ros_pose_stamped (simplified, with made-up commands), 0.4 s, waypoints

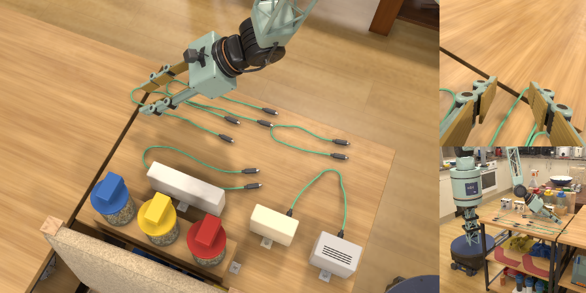R 985 291 820, 48 63 -61, 80 -59 3, 56. Base. Camera 380 519 1795, 36 -25 -90, -63 -78 -3
pose: {position: {x: 0.9853, y: 0.2911, z: 0.8199}, orientation: {x: -0.797, y: -0.409, z: -0.401, w: 0.189}}
gripper: {position: 0.0562}
base: {forward: 0.0000, left: 0.0000, turn_left: 0.000}

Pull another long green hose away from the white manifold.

pose: {position: {x: 0.8930, y: 0.3108, z: 0.8316}, orientation: {x: -0.666, y: -0.578, z: -0.360, w: 0.304}}
base: {forward: 0.0000, left: -0.0001, turn_left: 0.000}
